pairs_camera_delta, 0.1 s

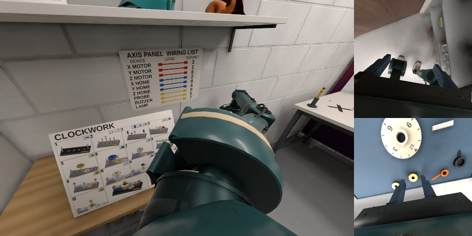R 343 47 800, 0 82 57, -38 -53 76, 39. L -284 599 272, -8 77 63, 18 -61 77, 110. Base. Head -72 34. Camera 1312, 0 -82 -57

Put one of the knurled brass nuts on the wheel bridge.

R: position x=-1 y=+13 z=+11 | L: position x=+0 y=+0 z=+0 | base forward=+0 left=+0 turn_left=+0.0 | head pan=+0.1 tilt=+0.0
